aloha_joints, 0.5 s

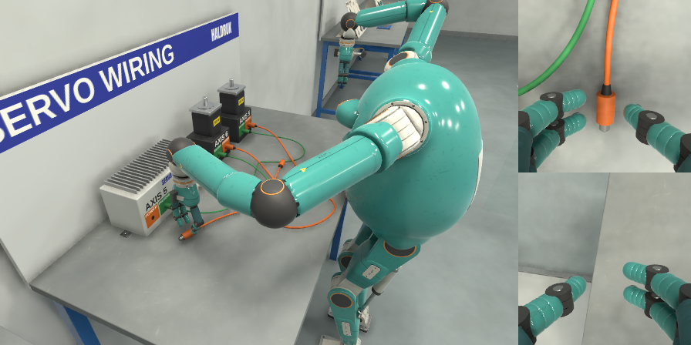R joints 66 127 -61 123 114 -77 -87, 269 -470 194, 0 0 -100, -23 97 0, 32, tips 0 -25 146, 12 24 147, -12 24 146. L joints 54 73 -44 89 79 -88 4, 482 418 40, 3 4 -100, -92 38 -2, 32, tips 0 25 146, 12 -24 147, -12 -24 147. Torso joints 480. Base. Camera 20 980 699, 33 -75 -57, -92 -40 0
[0.944, 1.273, -0.769, 1.561, 1.382, -1.536, 0.065, 0.25, 0.000, 0.025, 0.146, 0.012, -0.024, 0.147, -0.012, -0.024, 0.147, 1.144, 2.213, -1.061, 2.152, 1.996, -1.352, -1.526, 0.25, 0.000, -0.025, 0.146, 0.012, 0.024, 0.147, -0.012, 0.024, 0.146, 0.480, 0.000, 0.000, 0.000]

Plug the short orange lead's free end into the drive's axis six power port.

[0.929, 1.263, -0.809, 1.550, 1.369, -1.479, 0.067, 0.12, 0.000, 0.016, 0.145, 0.012, -0.014, 0.147, -0.012, -0.015, 0.147, 1.146, 2.216, -1.060, 2.152, 1.998, -1.352, -1.527, 0.25, 0.000, -0.025, 0.146, 0.012, 0.024, 0.147, -0.012, 0.024, 0.147, 0.479, 0.000, 0.000, 0.000]
